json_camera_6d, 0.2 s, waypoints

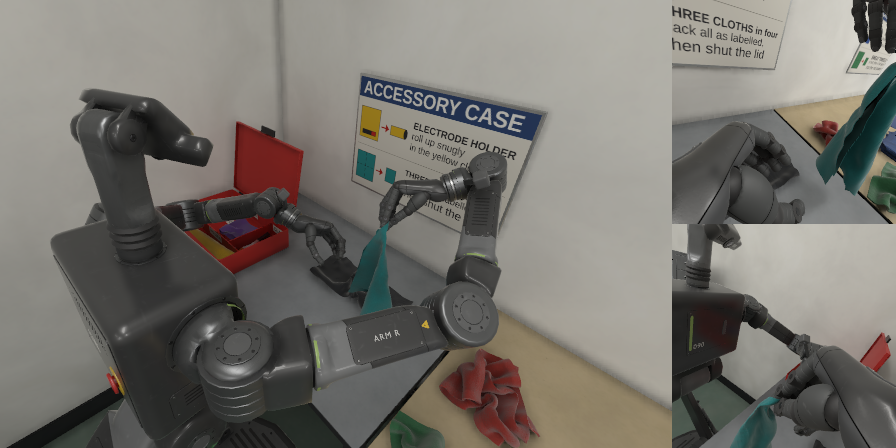R 110 0 693, -55 81 22, -80 -58 13, 0, tips 13 46 125, 21 53 126, 4 51 128, -13 47 122, -28 49 109. L -15 87 863, 34 91 -25, -91 25 -35, 40, tips 15 -19 125, 21 -74 125, 4 -75 125, -12 -75 122, -27 -77 110. Base. Camera 1559, 5 -83 -55
{"right": {"position": [0.110, 0.000, 0.693], "rotation": [-0.233, 0.102, -0.967, -0.801, -0.584, 0.131], "gripper": 0.000, "thumb": [0.013, 0.046, 0.125], "index": [0.021, 0.053, 0.126], "middle": [0.004, 0.051, 0.128], "ring": [-0.013, 0.047, 0.122], "little": [-0.028, 0.049, 0.109]}, "left": {"position": [-0.015, 0.087, 0.863], "rotation": [0.252, -0.342, -0.906, -0.905, 0.248, -0.345], "gripper": 0.040, "thumb": [0.015, -0.019, 0.125], "index": [0.021, -0.074, 0.125], "middle": [0.004, -0.075, 0.125], "ring": [-0.012, -0.075, 0.122], "little": [-0.027, -0.077, 0.110]}, "base": [0.000, 0.000, 0.000]}

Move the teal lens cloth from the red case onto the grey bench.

{"right": {"position": [0.110, 0.000, 0.692], "rotation": [-0.232, 0.103, -0.967, -0.802, -0.583, 0.130], "gripper": 0.000, "thumb": [0.018, 0.068, 0.116], "index": [0.020, 0.037, 0.120], "middle": [0.005, 0.041, 0.122], "ring": [-0.013, 0.047, 0.122], "little": [-0.028, 0.049, 0.109]}, "left": {"position": [-0.018, 0.090, 0.858], "rotation": [0.313, -0.383, -0.869, -0.872, 0.246, -0.423], "gripper": 0.040, "thumb": [0.015, -0.019, 0.125], "index": [0.021, -0.075, 0.125], "middle": [0.004, -0.075, 0.125], "ring": [-0.013, -0.075, 0.122], "little": [-0.027, -0.078, 0.110]}, "base": [0.000, 0.000, 0.000]}
